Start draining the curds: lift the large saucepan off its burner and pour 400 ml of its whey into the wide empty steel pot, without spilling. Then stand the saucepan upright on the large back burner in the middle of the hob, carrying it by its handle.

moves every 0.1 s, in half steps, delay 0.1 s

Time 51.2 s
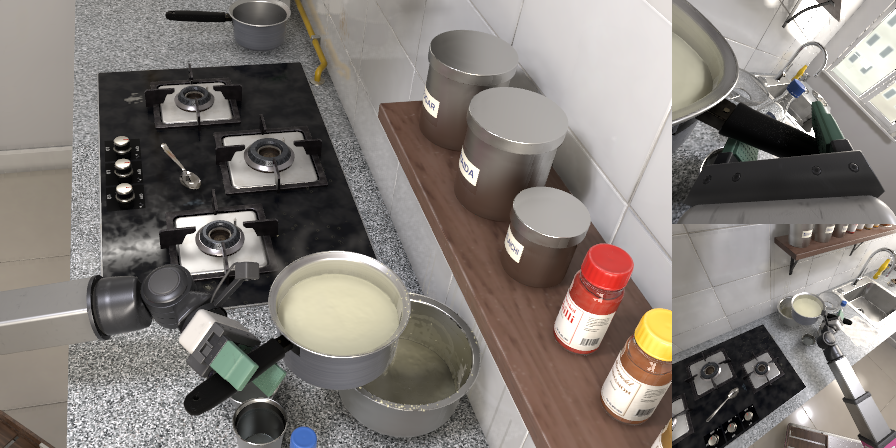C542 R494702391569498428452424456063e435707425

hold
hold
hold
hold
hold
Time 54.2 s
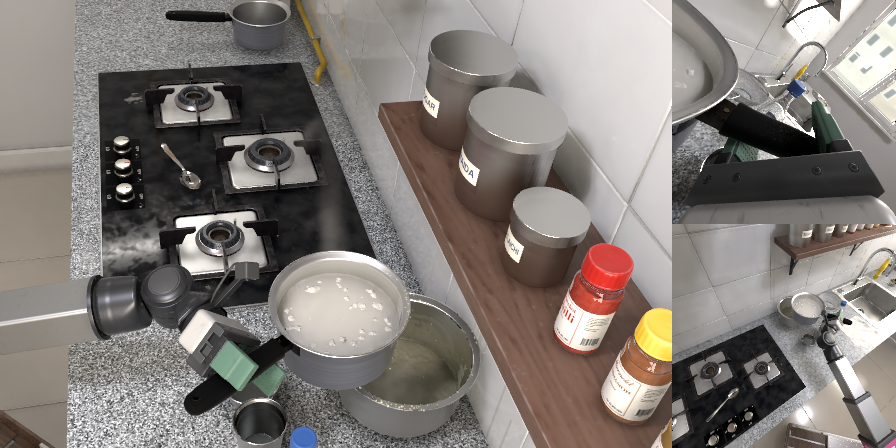C542 R494702391569498428452424456063e435707425

hold
hold
hold
hold
hold
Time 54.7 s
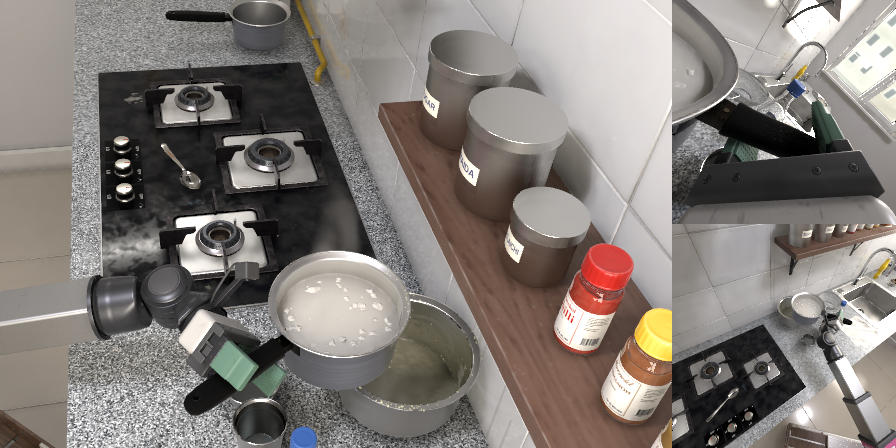C542 R494702391569498428452424456063e435707425

hold
hold
hold
hold
hold
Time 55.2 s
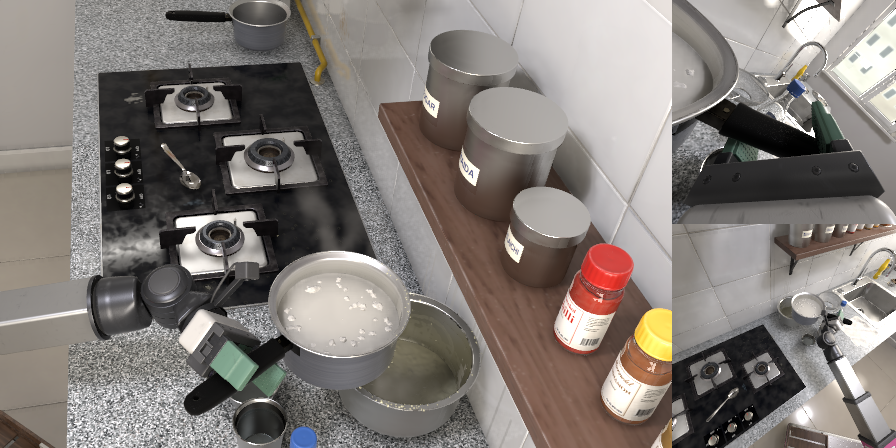C542 R494702391569498428452424456063e435707425

hold
hold
hold
hold
hold
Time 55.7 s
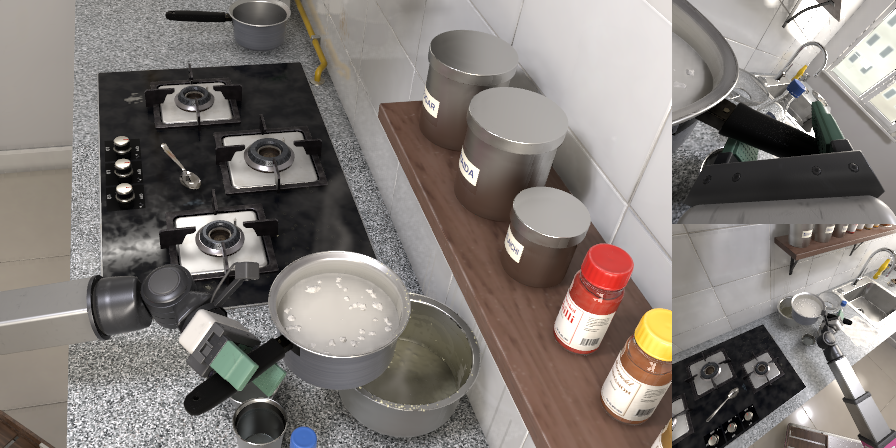C542 R494702391569498428452424456063e435707425

hold
hold
hold
hold
hold
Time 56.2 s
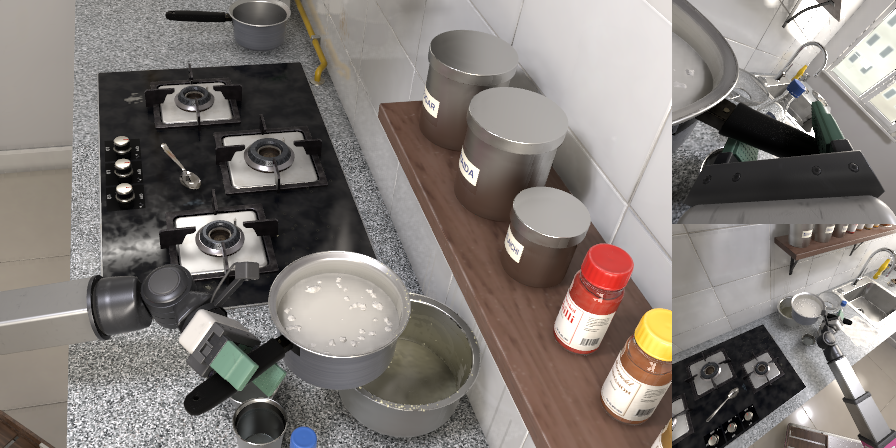C542 R494702391569498428452424456063e435707425

hold
hold
hold
R500486503513500490500
R503482503511500496500
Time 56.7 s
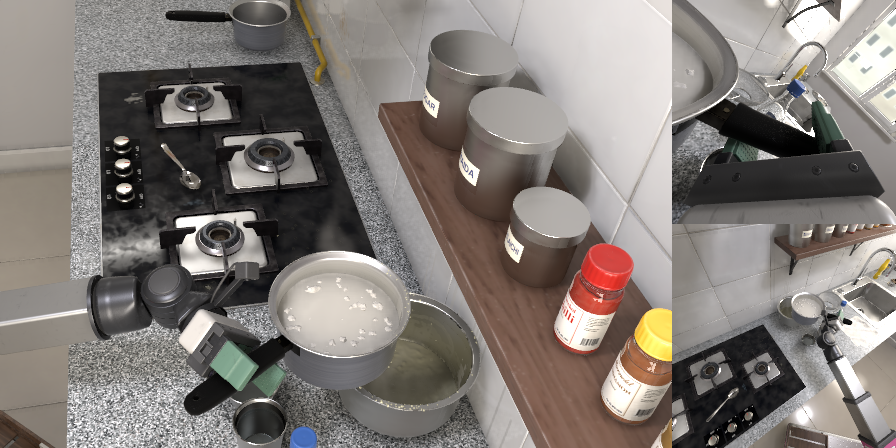C542 R494702391569499428452424456063e435707426

R509470505509500505500
R515460504507500513500
R519448508506500518500
R521444506506500518500
R522442508505500517500
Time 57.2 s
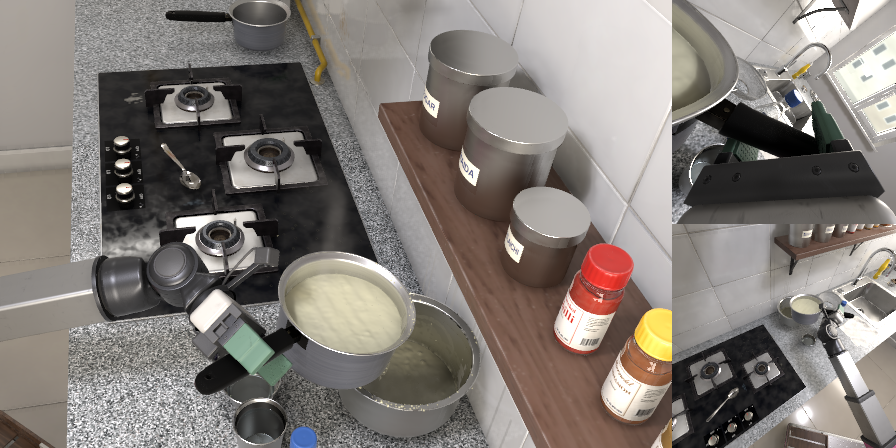C542 R498695393568512428473413460063e440695426

R521444506506500515500
R519450508506502512500
R517456508507502508500
R511470506510500500500
hold
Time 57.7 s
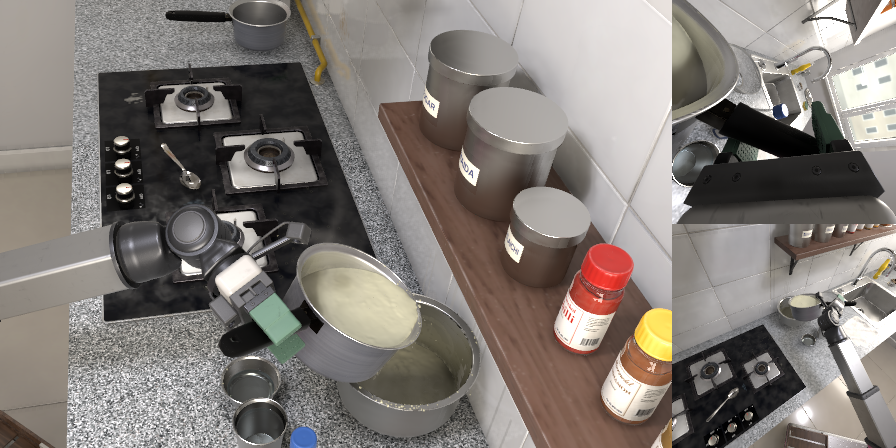C542 R503685394565522427491407465063e447682428

R496492502513500487500
R493500502512502482500
R484518500515500471500
R475534496520500459500
R470544496522500454500
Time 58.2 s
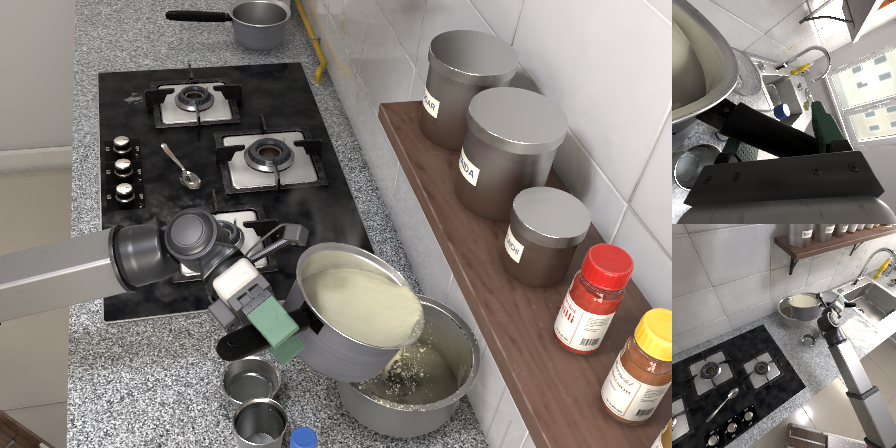C542 R500690393567516427480410462063e444688427

R473542496520500452500
R474538497521500455500
R475532496521500458500
R481522498519500464500
R487512500518498468500
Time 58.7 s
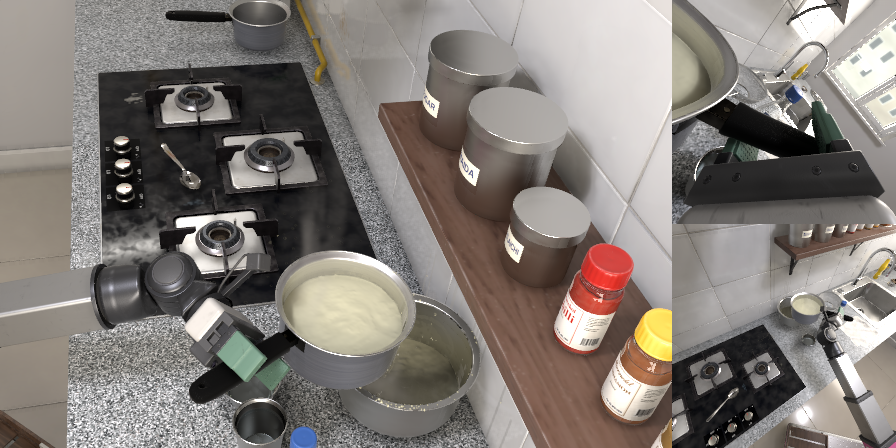C542 R494701392569501427456421457063e437704426

R490502500516498474500
R493498499
hold
R499492502513502487500
R499490502514502486500
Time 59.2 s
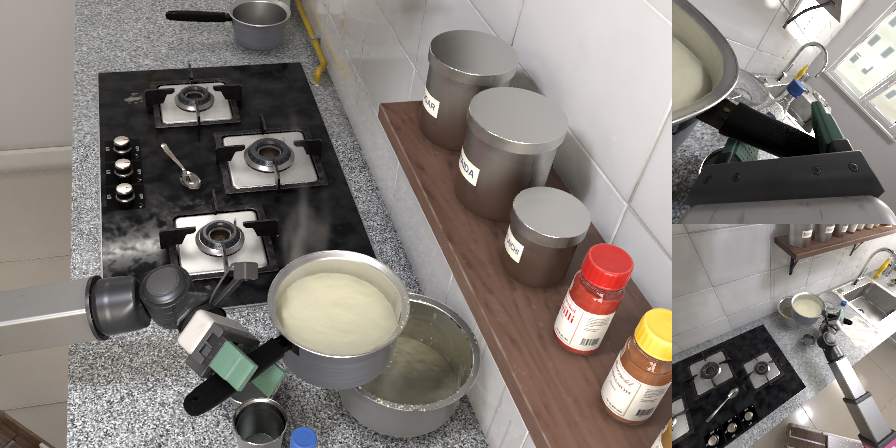C542 R493702391569498428452424456063e435707425

hold
hold
hold
hold
hold
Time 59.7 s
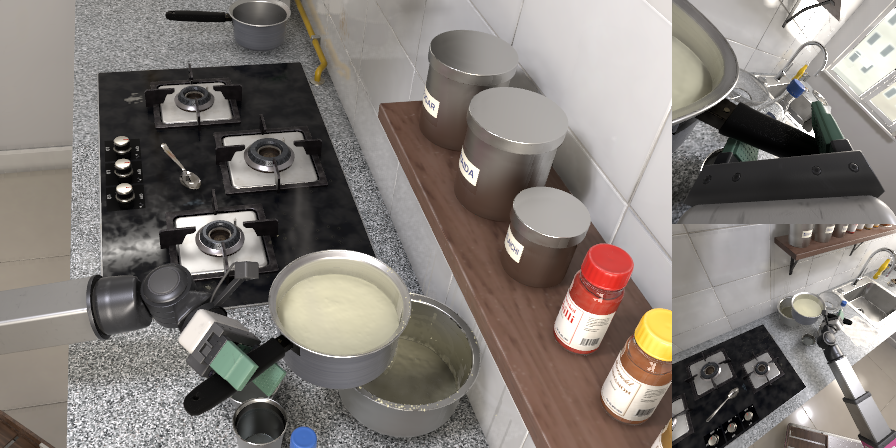C542 R493702391569499428452425455063e435707425

hold
hold
hold
hold
hold
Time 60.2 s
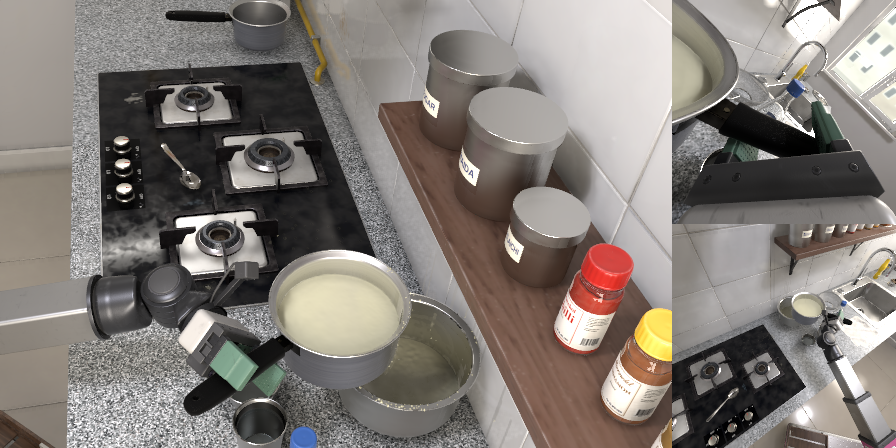C542 R493702391569499428451425455063e435707425

hold
hold
hold
hold
hold
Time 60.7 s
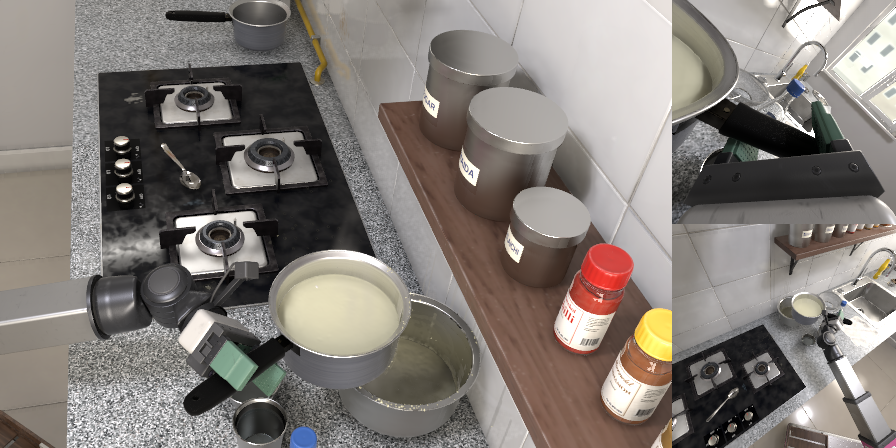C542 R493702391569499428451425455063e435707425

hold
hold
hold
hold
hold
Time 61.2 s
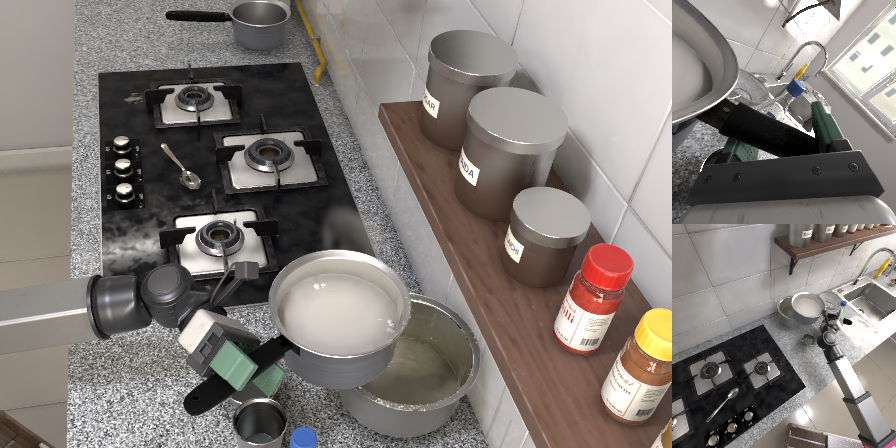C542 R493702391569499428451425455063e435707425

hold
hold
hold
hold
hold
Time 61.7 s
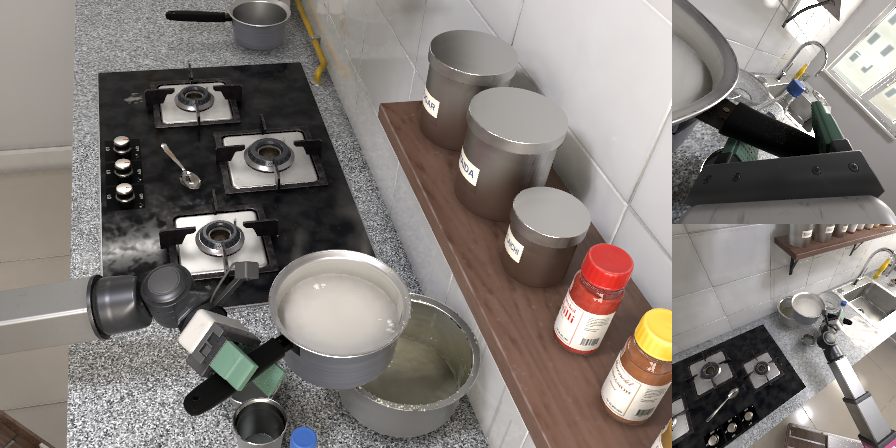C542 R493702391569499428451425455063e435707425

hold
hold
hold
hold
hold
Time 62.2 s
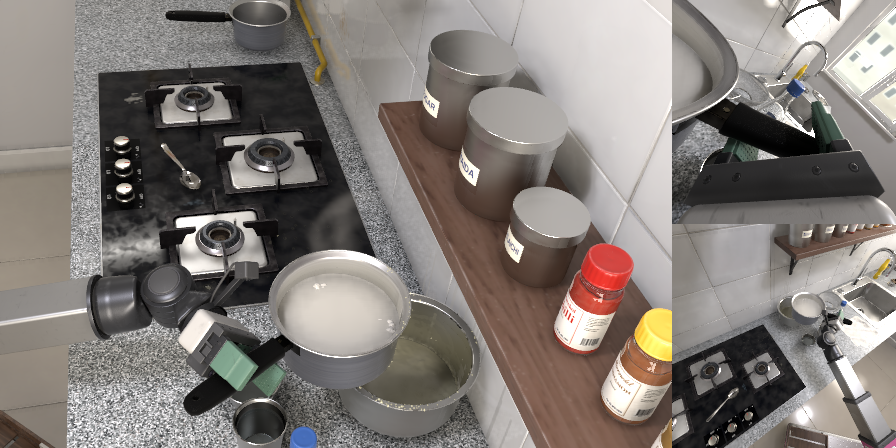C542 R493702391569499428451425455063e435707425

hold
hold
hold
hold
hold
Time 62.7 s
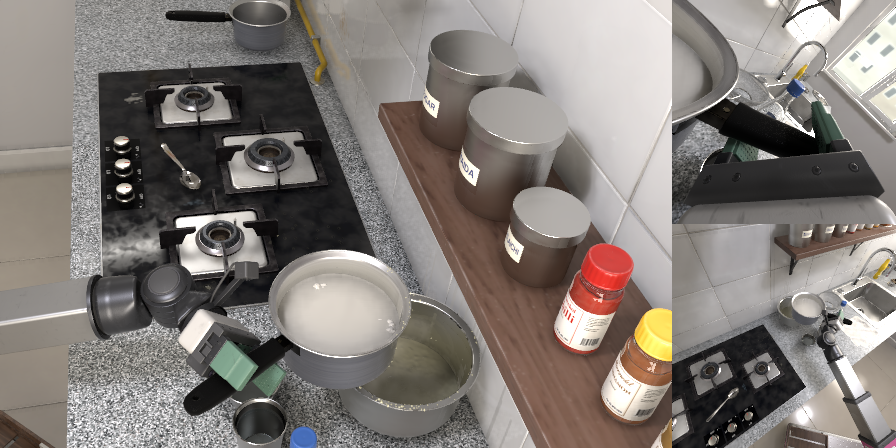C542 R493702391569499428451425455063e435707425

hold
hold
hold
hold
hold
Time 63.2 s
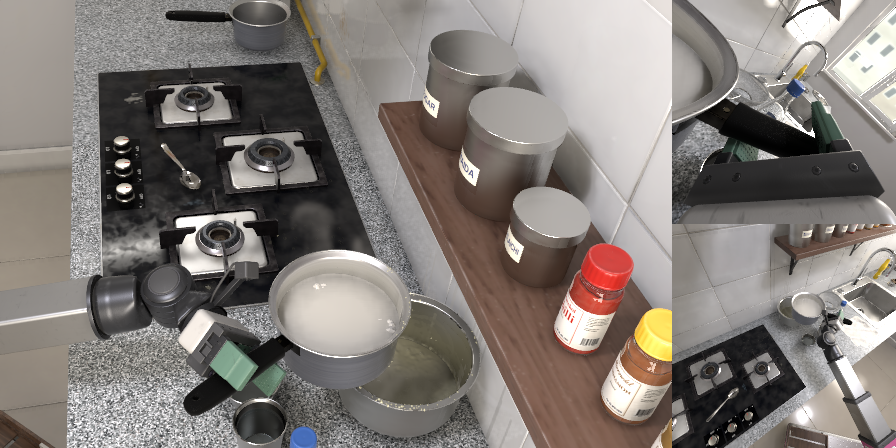C542 R493702391569499428451425455063e435707425

hold
hold
hold
hold
hold
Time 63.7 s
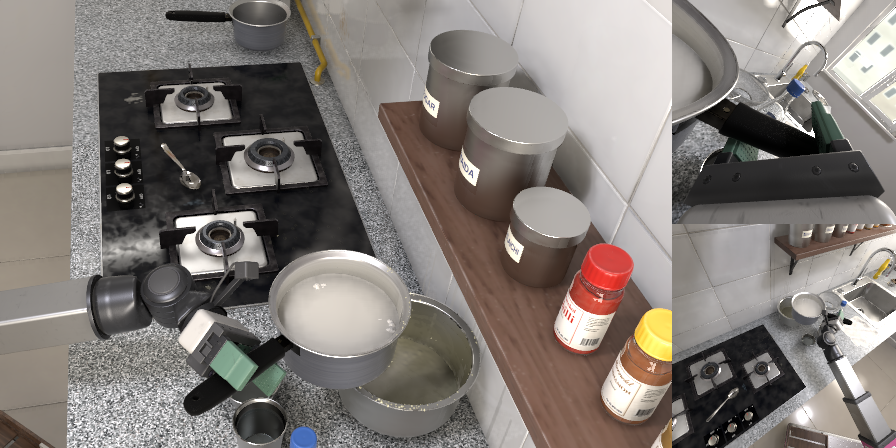C542 R493702391569499428451425455063e435707425

hold
hold
hold
hold
hold
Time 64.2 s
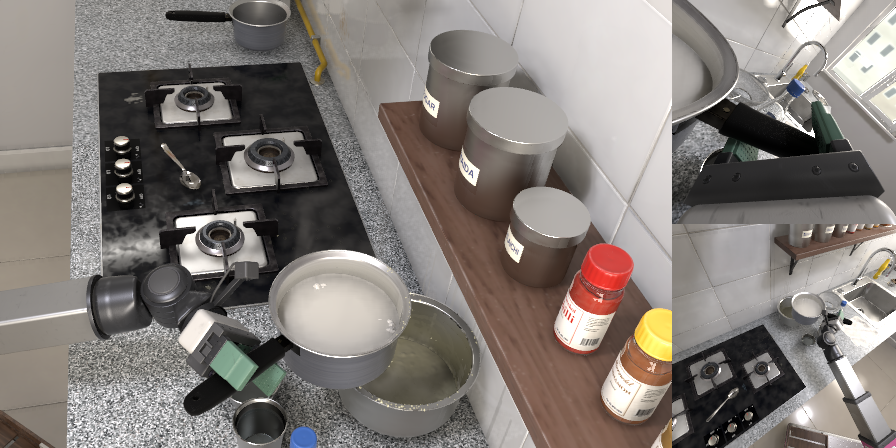C542 R493702391569499428451425455063e435707425

hold
hold
hold
hold
hold
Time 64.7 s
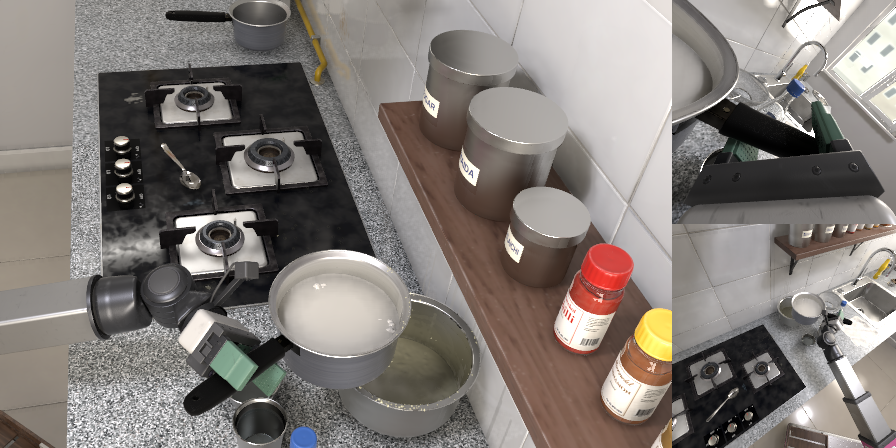C542 R493702391569499428451425455063e435707425

hold
hold
hold
hold
hold
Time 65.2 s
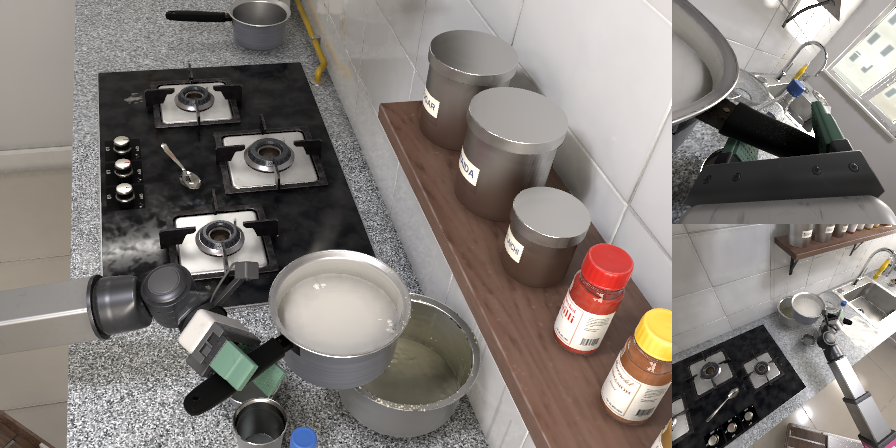C542 R493702391569499428451425455063e435707425

hold
hold
hold
hold
hold
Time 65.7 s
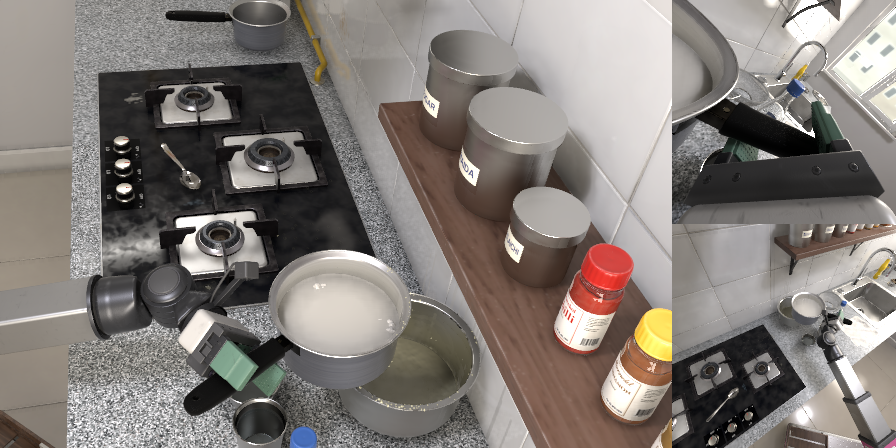C542 R493702391569499428451425455063e435707425

hold
hold
hold
hold
hold
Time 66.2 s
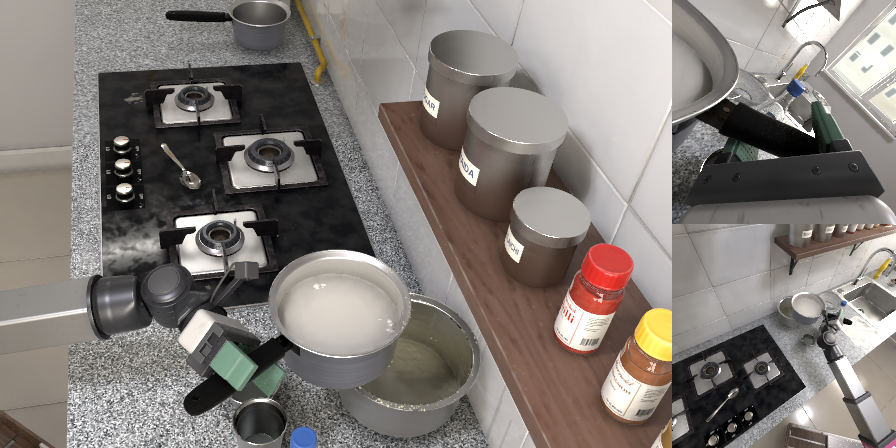C542 R493702391569499428451425455063e435707425

hold
hold
hold
hold
hold
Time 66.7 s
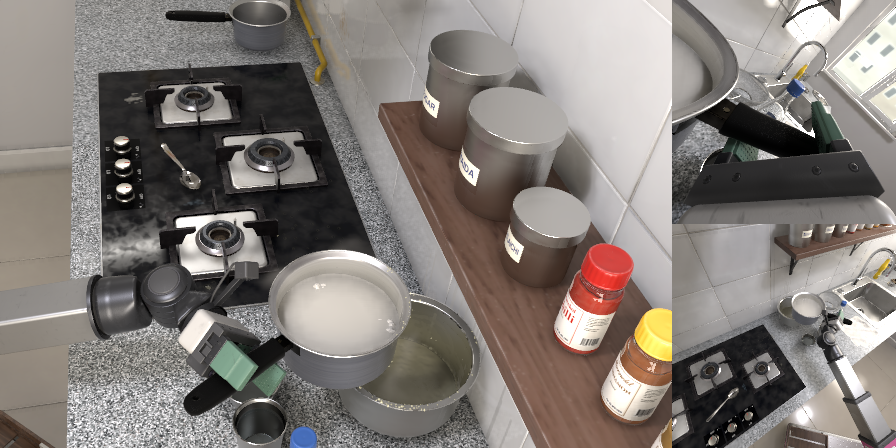C542 R493702391569499428451425455063e435707425

hold
hold
hold
hold
hold
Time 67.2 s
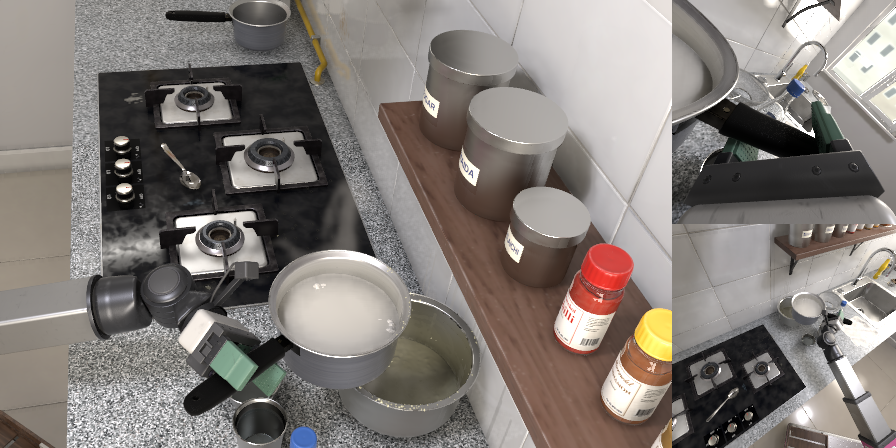C542 R493702391569499428451425455063e435707425

hold
hold
hold
hold
hold
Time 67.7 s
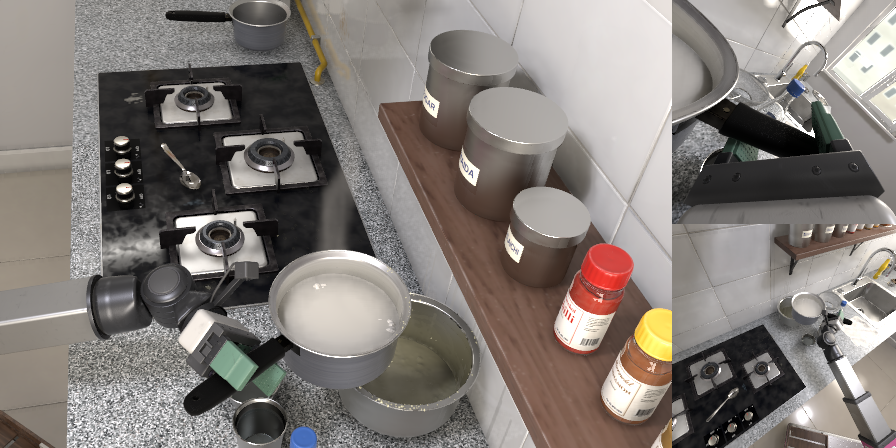C542 R493702391569499428451425455063e435707425

hold
hold
hold
hold
hold
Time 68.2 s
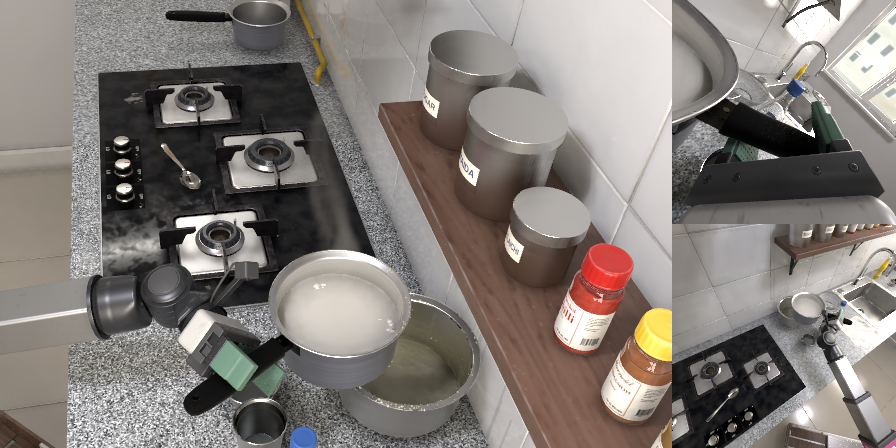C542 R493702391569499428451425455063e435707425

hold
hold
hold
hold
hold
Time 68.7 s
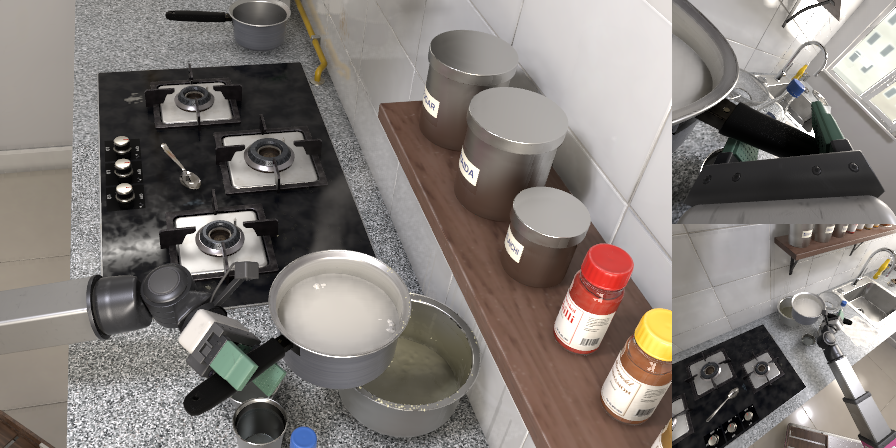C542 R493702391569499428451425455063e435707425

hold
hold
hold
hold
hold
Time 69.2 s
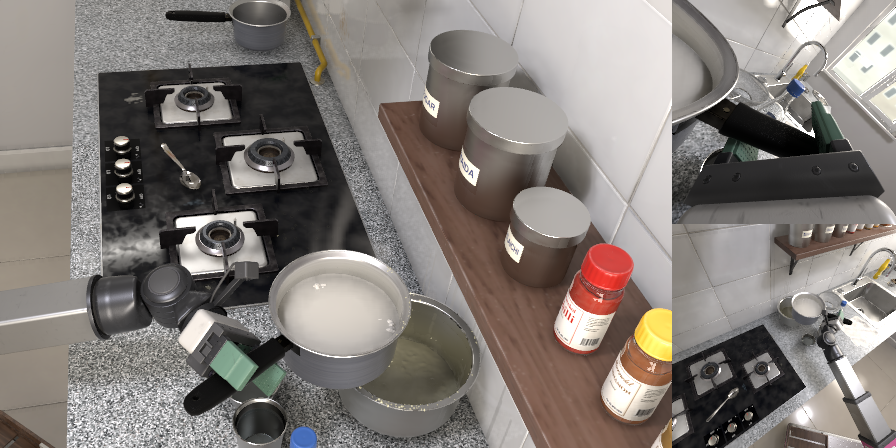C542 R493702391569499428451425455063e435707425

hold
hold
hold
hold
hold
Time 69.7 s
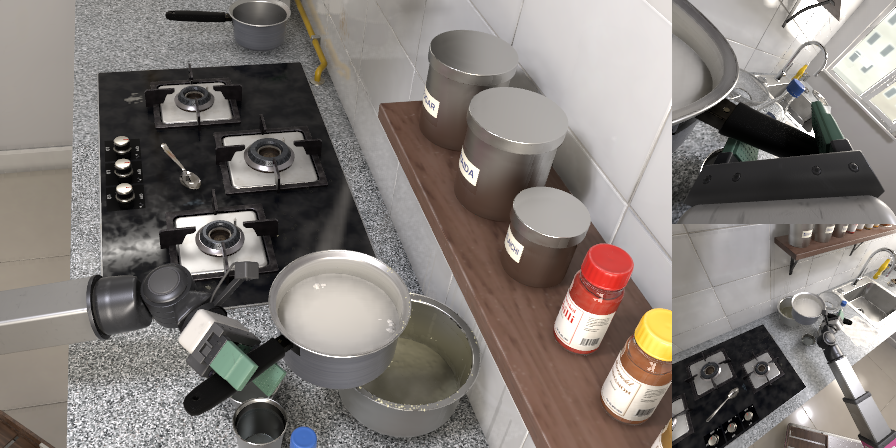C542 R493702391569499428451425455063e435707425

R500488503512500492500
R503482503510500498500
R509472505508498506500
R513460506506500512500
R519450508505500517500
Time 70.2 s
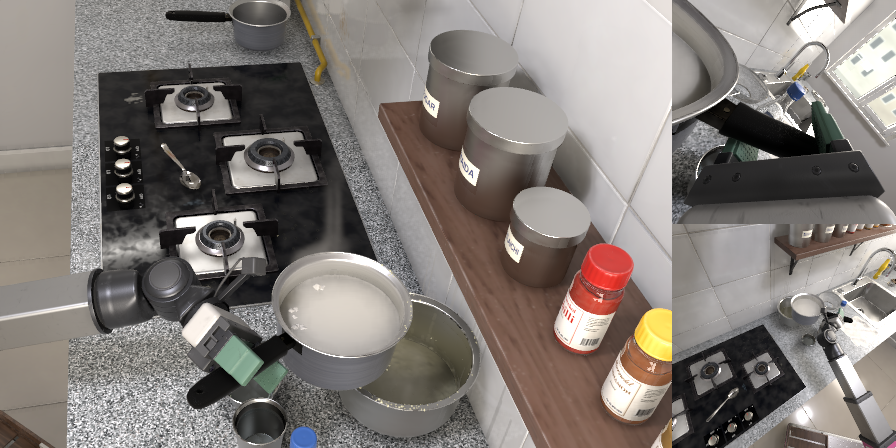C542 R495699392569505428463417458063e437701426

R522444508505500519500
R525438507505500519500
R525438507505502519500
R524444509506502515500
R518456509507500511500
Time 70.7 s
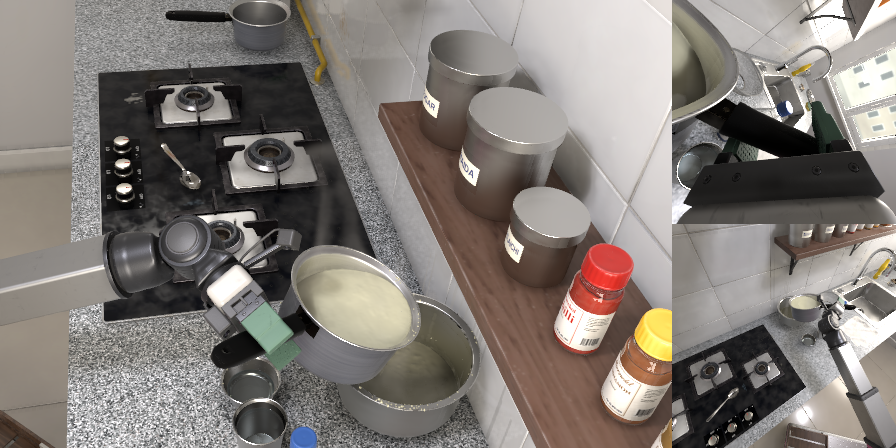C542 R502687393566520427488408463063e446684428

R509470505507500501500
R500486503510500490500
R490506500513502477500
R480524499518500465500
R473536496518500458500
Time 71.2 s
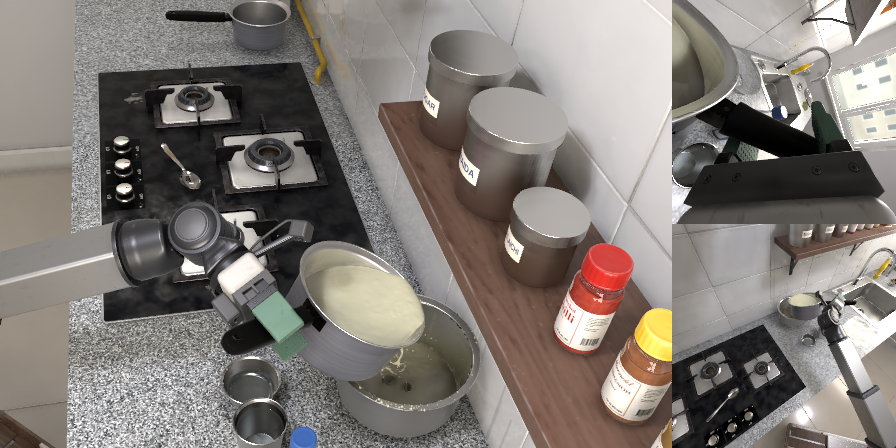C542 R502687393566518427485408464063e446685428

R470540496521500455500
R470542496522500454500
R473538496522500454500
R477532497521500458500
R481522498519500464500
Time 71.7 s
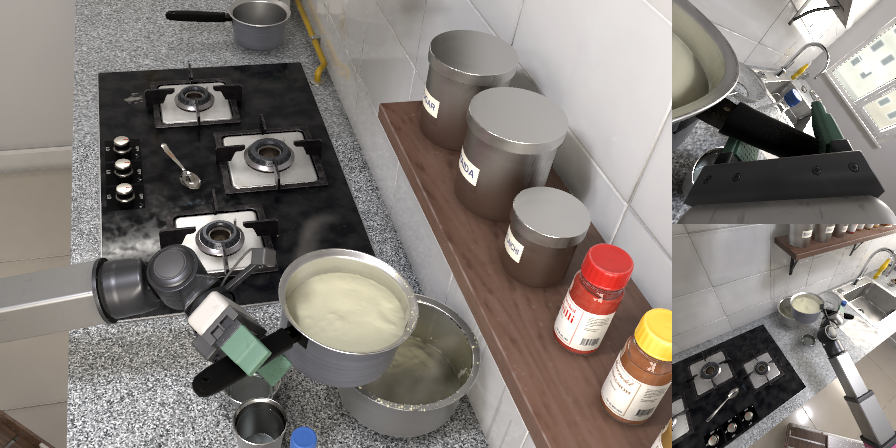C542 R495699392569503427459420457063e437702426

R490508500516498474500
R494496501
hold
hold
hold
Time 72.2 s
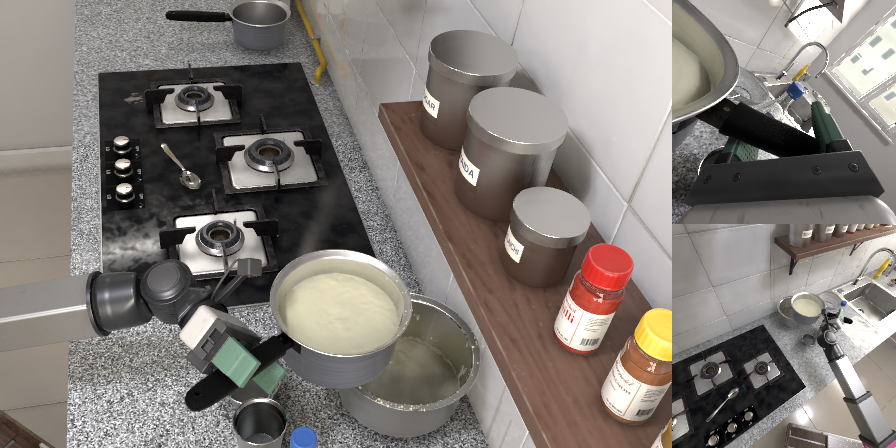C542 R494701392569501428455423456063e436705425

hold
hold
R498490509
R496490517513498484500
R495490535513496484500
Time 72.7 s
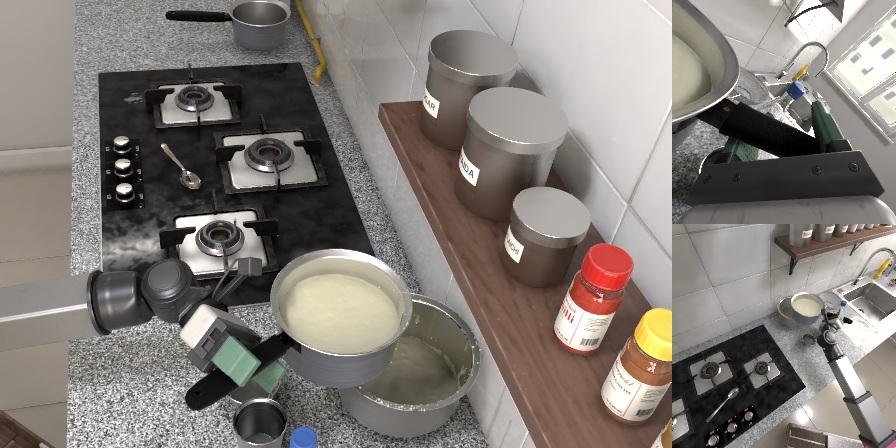C542 R494701393570500428454423456063e436705427

R494490549511494486500
R492490571513492487500
R491490585510490488500
R489488596510488488500
R488488604510488488500
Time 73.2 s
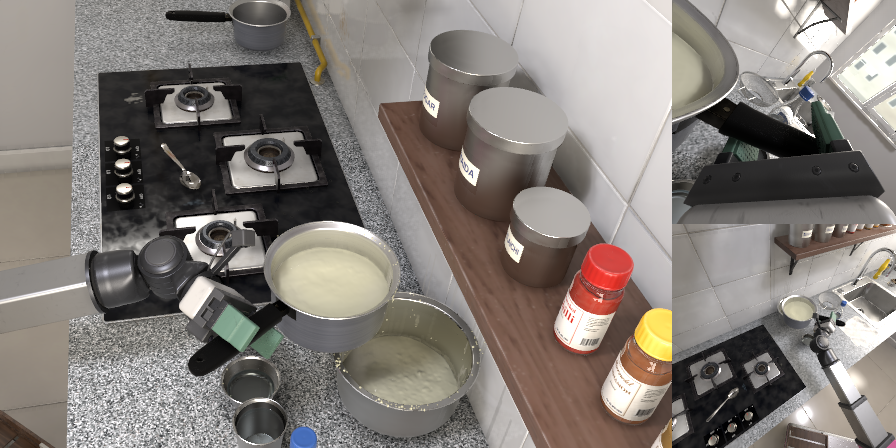C542 R492701410575499434458422453063e432706439

R490488608513488487500
R490490608513488487500
R490492608513486487500
R490494608513486487500
R493494607513488487500
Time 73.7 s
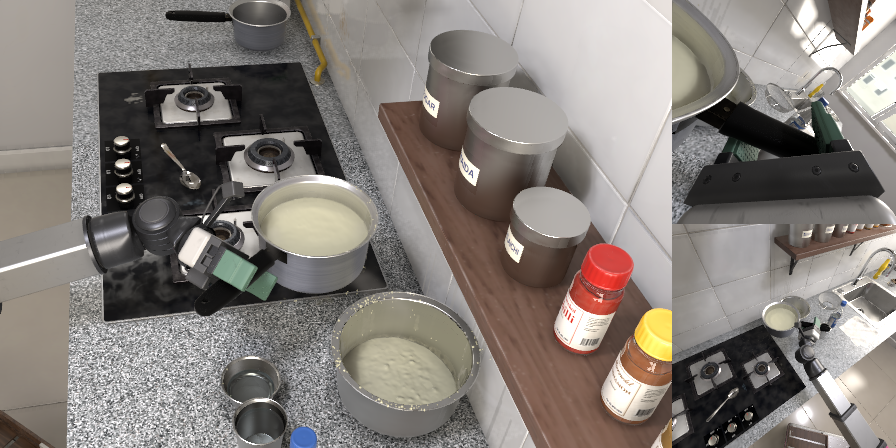C542 R490701437582498443463422449063e426706459

R493496607514488488500
R492498609514488488500
R492500609513488490500
R492500609513488490500
R493500610515486491500
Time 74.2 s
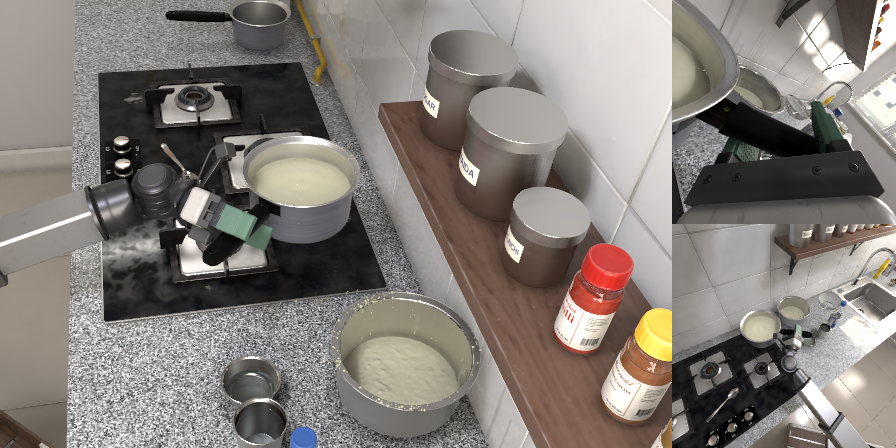C542 R488702464588496452468422447063e423708479

R492502609516486490500
R493502610516488490500
R492504609515488491500
R492504612515488491500
R492508609516486493500
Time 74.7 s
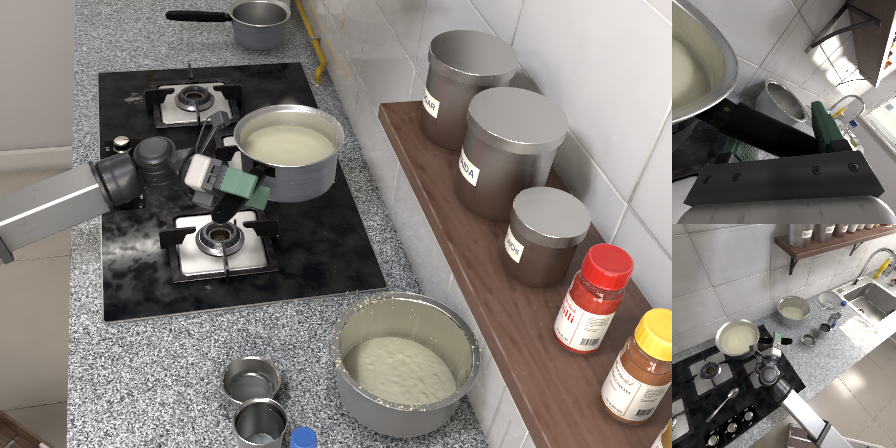C542 R487705492593495462473422444063e420711499

R493508610516486493500
R493508610516486493500
R492506612516488493500
R493506605517488495500
R493506597517488495500
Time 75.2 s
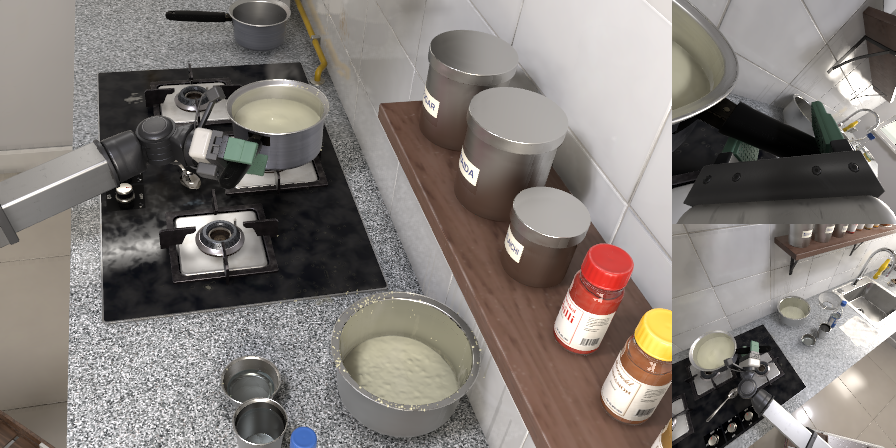C542 R485709519596495473479422441063e417715519

R494506580517490495500
R497508564518494494500
R497516542517496495500
R497528523
R498532506
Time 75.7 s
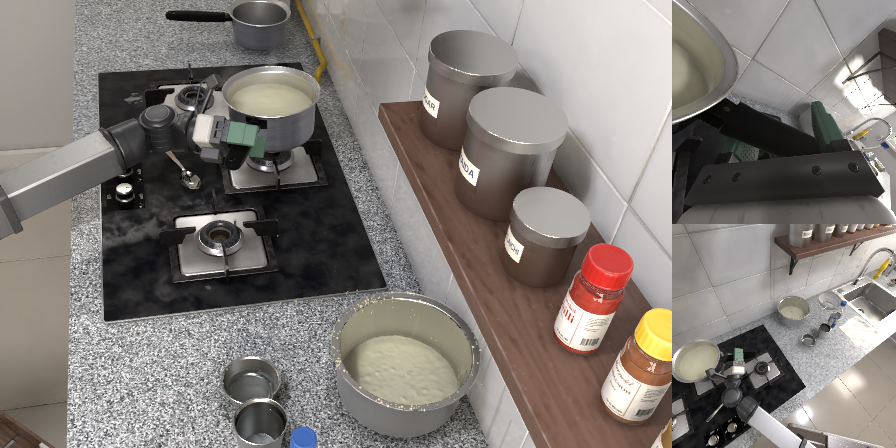C542 R484715534598494479482421441063e417720530

R500532500
R500524500
R498516499
R498508499
R500508500
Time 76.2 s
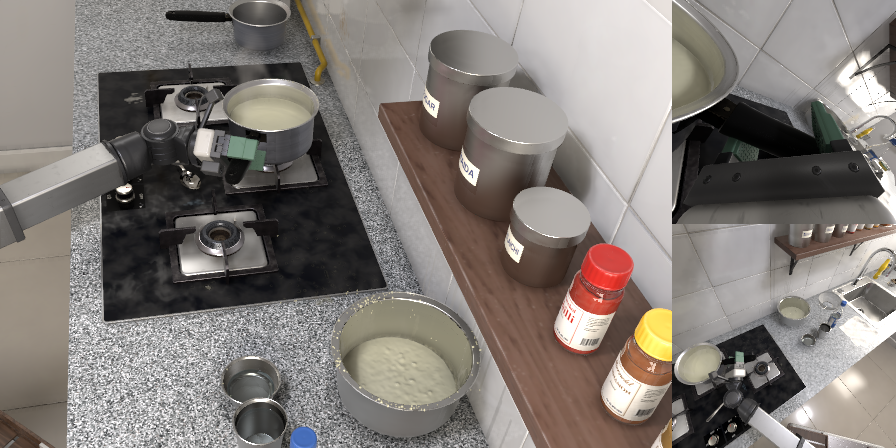C542 R484722534598495478482423439063e417726530

hold
R499500502
hold
hold
R499496502511500496492
